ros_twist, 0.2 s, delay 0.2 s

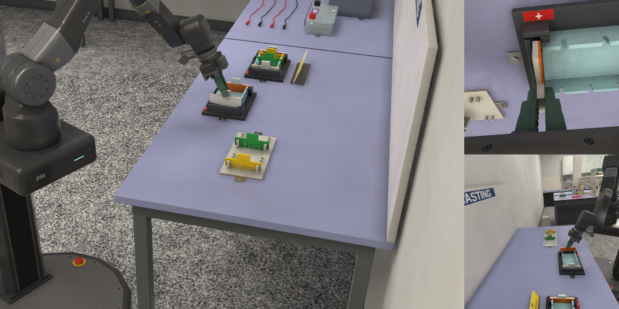R 282 568 82, 41 19 -89, -42 91 0, 7. Base. Camera 1400 -850 945, -52 68 -52, 78 62 4

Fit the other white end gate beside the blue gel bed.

twist: {linear: {x: 0.003, y: 0.000, z: -0.043}, angular: {x: -0.01, y: 0.03, z: 0.04}}
gripper: {position: 0.000}
cmd_vel: {linear: {x: 0.000, y: 0.000}, angular: {z: 0.00}}
